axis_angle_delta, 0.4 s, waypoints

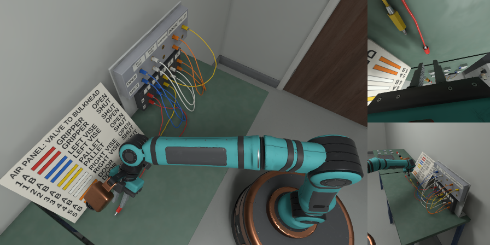R 687 535 69, -8 64 -77, -99 -12 0, 23. Camera 429 518 897, 29 -39 -87, -78 -62 2

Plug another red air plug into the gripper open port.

position: 0.0 1.3 -4.9; rotation: -0.16 0.15 0.97 1.0
